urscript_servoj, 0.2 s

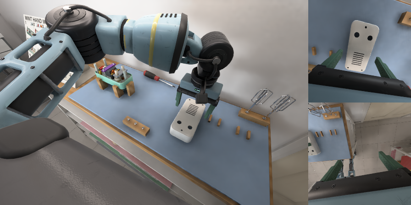R joints 153 62 -91 103 -64 115 -133, 417 -350 297, -1 0 -100, 0 -100 0, 110. L joints 130 16 -99 92 -77 84 -111, 491 24 93, 0 0 -100, 11 99 0, 98. Torso joints 404. Base. Head 25 48. Camera 186 33 428, 61 28 -74, 42 -91 0
servoj([2.6693, 1.0804, -1.5925, 1.8045, -1.1235, 2.0102, -2.3190]) # right
rq_move(0) # right
servoj([2.2685, 0.2718, -1.7301, 1.6120, -1.3511, 1.4701, -1.9401]) # left
rq_move(29) # left
set_torso([0.404])
set_base([0.000, 0.000, 0.0000])
set_head([0.4367, 0.8378])

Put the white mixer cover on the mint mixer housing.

servoj([2.6695, 1.0812, -1.5923, 1.8046, -1.1233, 2.0100, -2.3194]) # right
servoj([2.2455, 0.2713, -1.7414, 1.6202, -1.3744, 1.4489, -1.9418]) # left
set_head([0.4342, 0.8381])
